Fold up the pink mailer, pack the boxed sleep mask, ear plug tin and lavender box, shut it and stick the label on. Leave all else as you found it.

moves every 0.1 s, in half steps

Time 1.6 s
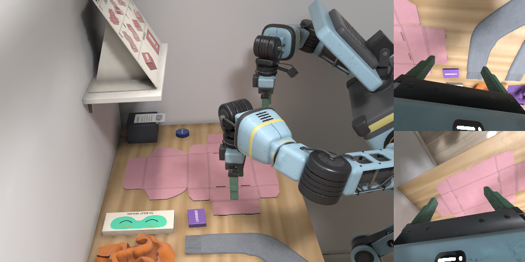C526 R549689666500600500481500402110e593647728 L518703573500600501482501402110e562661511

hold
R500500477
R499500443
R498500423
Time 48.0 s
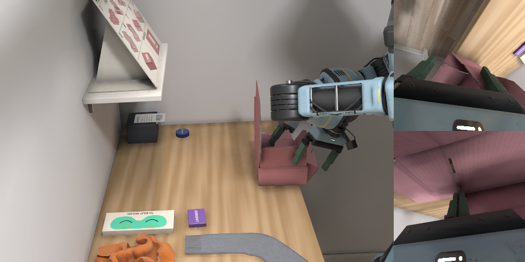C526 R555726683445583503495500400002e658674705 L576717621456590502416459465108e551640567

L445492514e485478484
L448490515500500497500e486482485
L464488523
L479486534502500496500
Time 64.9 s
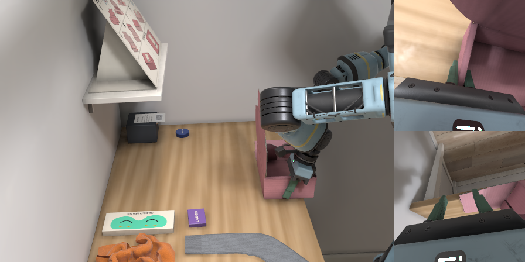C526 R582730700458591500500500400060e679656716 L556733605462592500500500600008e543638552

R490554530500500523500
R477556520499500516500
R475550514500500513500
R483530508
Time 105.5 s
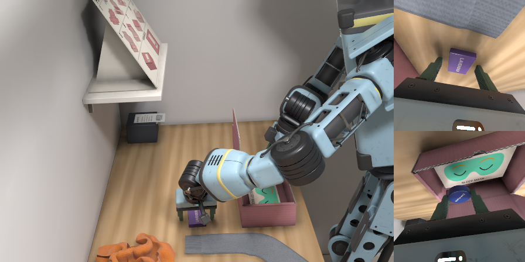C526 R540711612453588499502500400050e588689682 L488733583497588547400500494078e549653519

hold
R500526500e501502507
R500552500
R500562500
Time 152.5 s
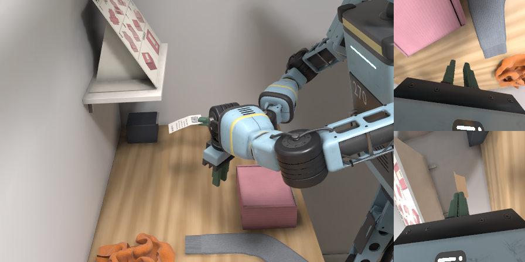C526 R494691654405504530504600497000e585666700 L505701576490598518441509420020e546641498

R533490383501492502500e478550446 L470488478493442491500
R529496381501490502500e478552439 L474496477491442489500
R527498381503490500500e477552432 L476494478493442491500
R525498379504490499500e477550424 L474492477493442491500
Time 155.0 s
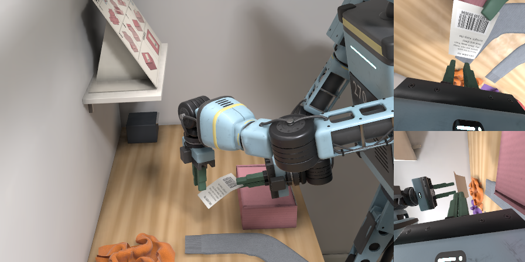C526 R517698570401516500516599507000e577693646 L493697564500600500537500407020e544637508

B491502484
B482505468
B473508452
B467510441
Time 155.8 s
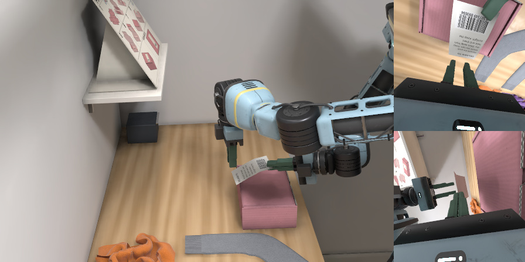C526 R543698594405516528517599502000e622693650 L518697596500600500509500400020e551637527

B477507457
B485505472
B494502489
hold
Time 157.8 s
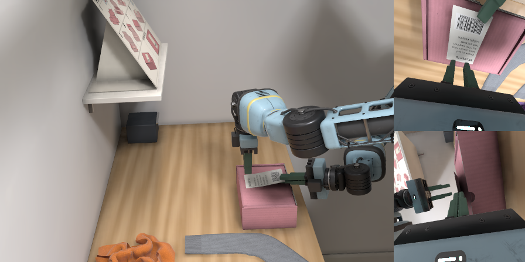C526 R551713599408516537517598500000e639695645 L527709602500600500501500400020e556644532

L500536497
L500526500
L500520500
L500516500
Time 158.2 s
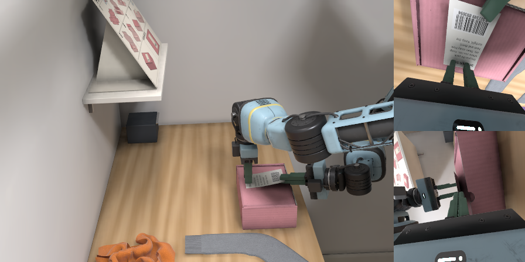C526 R551713599408516537518598500000e639695645 L527716602500600500501500400020e558647533

L500508500
L500506500
hold
hold
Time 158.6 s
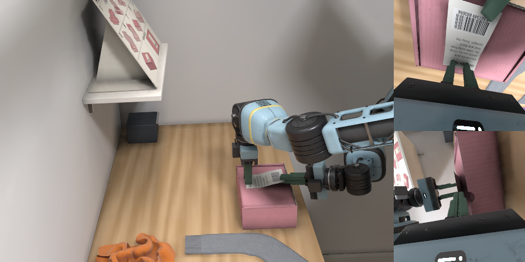C526 R551713599408516537518598500000e639695645 L527717602500600500501500400020e558647533

R500500500500500500510
R500500500500500500509
hold
hold
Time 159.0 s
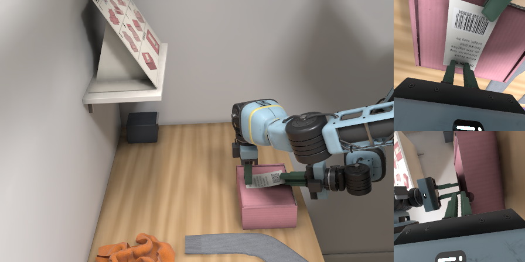C526 R551714599408516537518598500009e639695645 L527717602500600500501500400020e558647533

R509496495
R525492490e507502502
R537494489500500497500e512504506
R541498494499500496500
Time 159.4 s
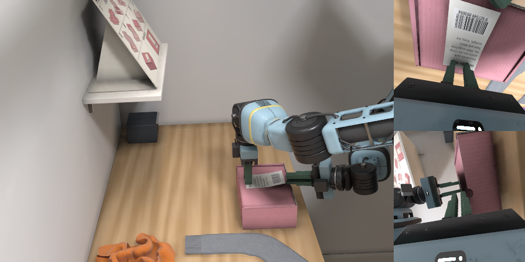C526 R555713598408517537518598500009e641696646 L527717602500600500501500400020e558647533

R535508509501500494500
R524520527499500493500
R514532537501500492500
R505536536499500493500
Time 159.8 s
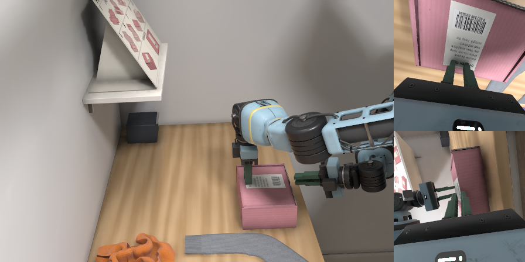C526 R562716601409521537523597500009e646696651 L527717602500600500501500400020e558647533

R497532525499500496500 L510506500
R486526511 L526506500
R484516502 L540508499e497502487
L547508499
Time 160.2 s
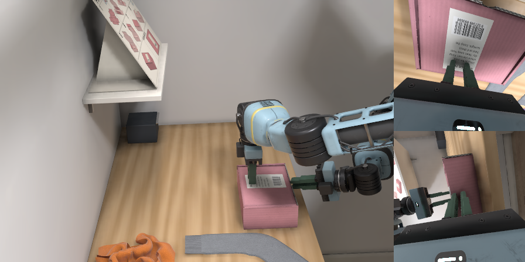C526 R561722605410524537525597500009e646696652 L531717602499600500501500400020e557648531

L553508500
R496502501 L554508498
L554506498
L550506499
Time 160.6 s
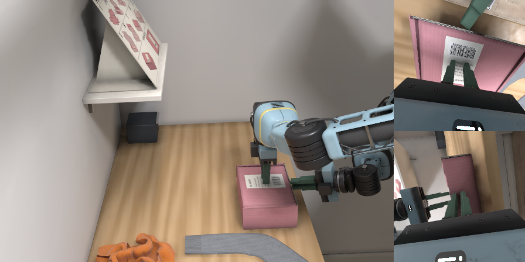C526 R561722605410524537525597500009e646696652 L542717602499600500501500400020e557649528

R497500500 L551506501
L548506500
L537506499
L520506500
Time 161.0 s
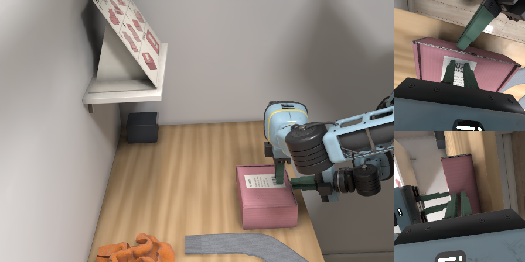C526 R561722605410524537526597500009e646696652 L550717602498600500501500400020e557651527

hold
hold
hold
L490488500500500497528e494486499
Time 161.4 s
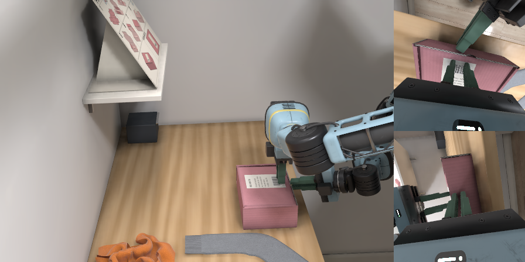C526 R560722605410524537526597500009e646696652 L552717602499600500501500400020e557651527

L474474500
L442474500
L419490500
L410496501
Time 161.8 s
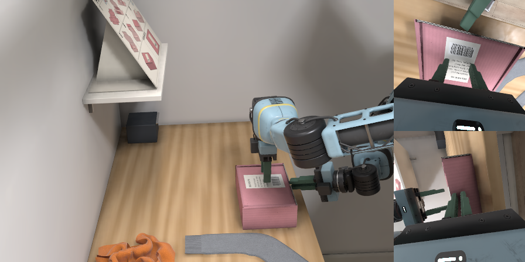C526 R560722605410524537526597500009e646696652 L538713602500600500502500400048e556647528

L414500500
L440512501
L470522500
L501520502
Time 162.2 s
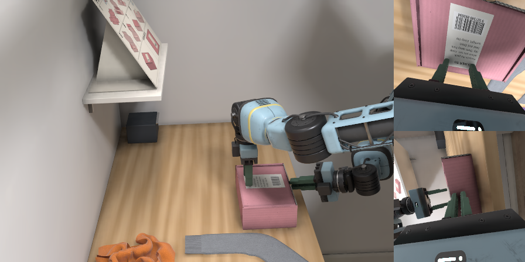C526 R560722605410524536526597500009e646696652 L527716602501600500501500400048e558647533

L524512499
L542508498e495504484
L550508499
L556508500
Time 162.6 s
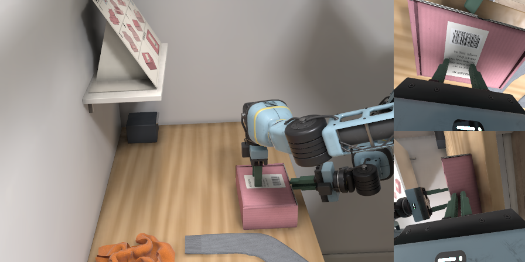C526 R560722605410524536526597500009e646695652 L534717602499600501501501400048e557648530

L557508499499500498500
L556506500
L556506500
L556506500
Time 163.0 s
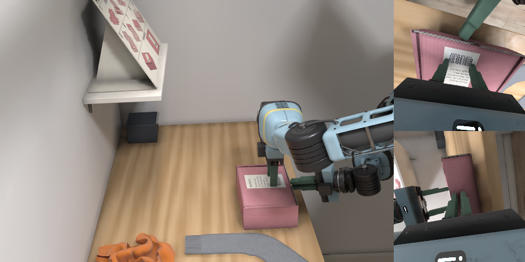C526 R561722605410524536526597500009e646696652 L547717602499600500501500400048e557650527

L548506500
L530506500
hold
L504504499
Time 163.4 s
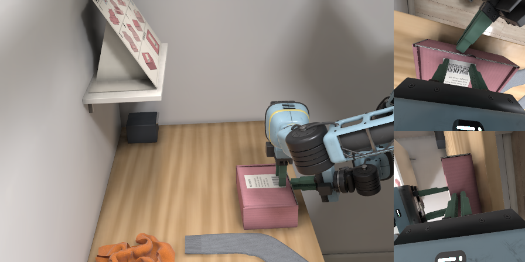C526 R561722605410524536526597500008e646696652 L552717602499600500502500400048e558651527

hold
hold
R514494502500500500522 L500480500e492484499
R528486504 L500456497
R532470516 L493438485
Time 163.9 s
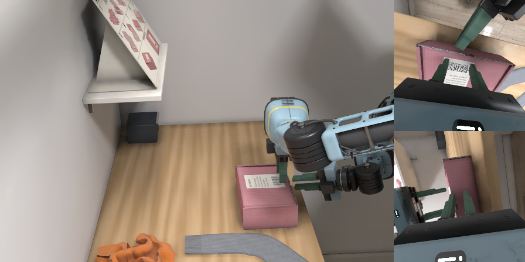C526 R562721605410524536526597500020e648696653 L552715602500600500501500400048e556648526

R523454530e511486540 L494436469
R515442539e507480548 L491436449
R510438545e507478548 L488438436
R508444539 L489448437
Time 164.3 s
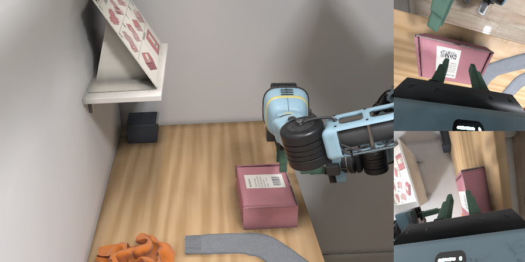C526 R567709614410524536526597500031e650692663 L550699592500600500501500400048e552642515

R506456531 L494458449
R503476518 L497476470
hold
R500500500
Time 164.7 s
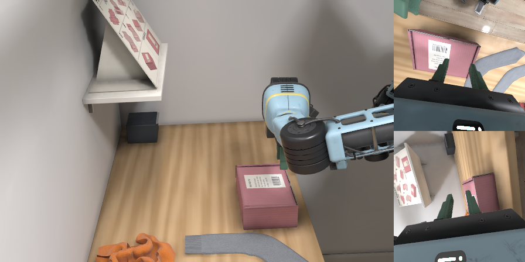C526 R568703618410524536526597500031e651690667 L550693585500600500501500400048e551639508

hold
hold
L500500500
R500502500
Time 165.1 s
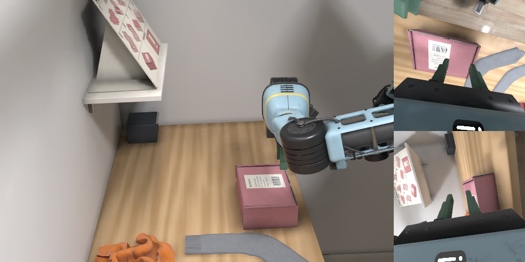C526 R568703618410524536526597500031e651690667 L550693585500600500501500400048e551639508

hold
hold
hold
hold
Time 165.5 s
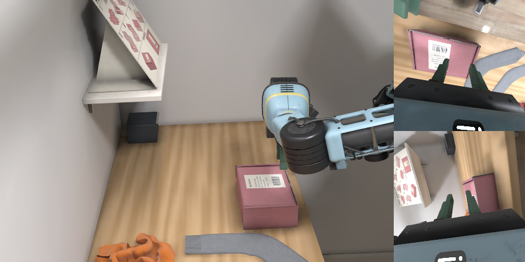C526 R568703618410524536526597500031e651690667 L550693585500600500501500400048e551639508

done
